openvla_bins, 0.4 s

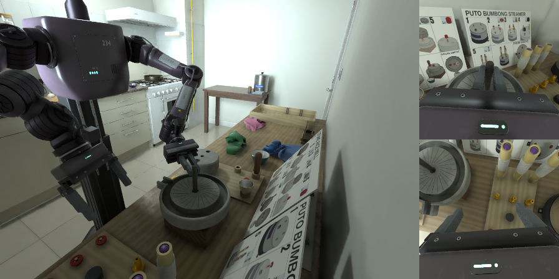R -239 137 460, 47 84 25, -26 40 -88, 110. L -50 95 595, 50 58 -64, -86 21 -47, 15. Base. Camera 537, 1 -91 -42

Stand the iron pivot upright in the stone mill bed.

128 128 128 128 128 128 255 128 142 135 128 128 128 0 128 128 128
